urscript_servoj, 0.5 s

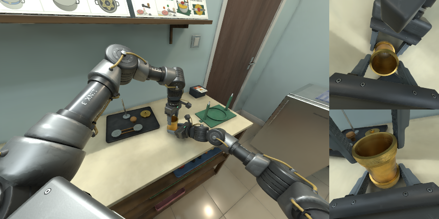R joints 61 4 -75 72 -27 -10 -121, 616 179 17, 32 83 -45, 93 -36 0, 74. L joints 111 13 -128 77 -62 27 -129, 618 185 86, 0 -1 -100, -97 23 0, 67. Torso joints 685. Base. Camera 130 34 555, 73 31 -61, 39 -92 0
servoj([1.0602, 0.0765, -1.3130, 1.2483, -0.4781, -0.1659, -2.1046]) # right
rq_move(85) # right
servoj([1.9372, 0.2294, -2.2303, 1.3460, -1.0740, 0.4721, -2.2597]) # left
rq_move(100) # left
set_torso([0.685])
set_base([0.000, 0.000, 0.0000])

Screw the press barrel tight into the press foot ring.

servoj([1.0611, 0.0761, -1.3132, 1.2474, -0.4800, -0.1645, -2.1042]) # right
rq_move(111) # right
servoj([1.9664, 0.2101, -2.3015, 1.3575, -1.0024, 0.5134, -2.6436]) # left
rq_move(66) # left
set_base([0.000, 0.000, 0.0002])
